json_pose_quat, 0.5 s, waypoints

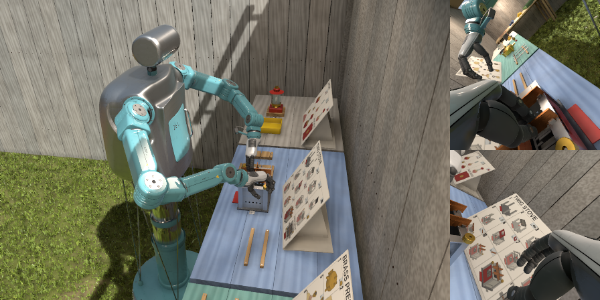R 495 -171 203, 28 19 -94, 77 54 34, 32, tips 16 23 124, 24 71 125, 6 70 125. L 412 80 146, 5 -8 -100, -9 99 -8, 0, tips 15 -40 124, 25 -51 125, 7 -53 125. Base. Camera 613 -1352 1073, -19 85 -50, 98 20 -3
{"right": {"position": [0.495, -0.171, 0.203], "rotation": [0.081, 0.455, 0.874, 0.153], "gripper": 0.032, "thumb": [0.016, 0.023, 0.124], "index": [0.024, 0.071, 0.125], "middle": [0.006, 0.070, 0.125]}, "left": {"position": [0.412, 0.080, 0.146], "rotation": [0.022, -0.044, 0.998, -0.039], "gripper": 0.000, "thumb": [0.015, -0.040, 0.124], "index": [0.025, -0.051, 0.125], "middle": [0.007, -0.053, 0.125]}, "base": [0.000, 0.000, 0.000]}

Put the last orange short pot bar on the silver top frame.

{"right": {"position": [0.496, -0.170, 0.203], "rotation": [0.083, 0.455, 0.873, 0.153]}, "left": {"position": [0.412, 0.080, 0.143], "rotation": [0.022, -0.043, 0.998, -0.039], "thumb": [0.019, -0.059, 0.117], "index": [0.021, -0.040, 0.120], "middle": [0.005, -0.046, 0.120]}}
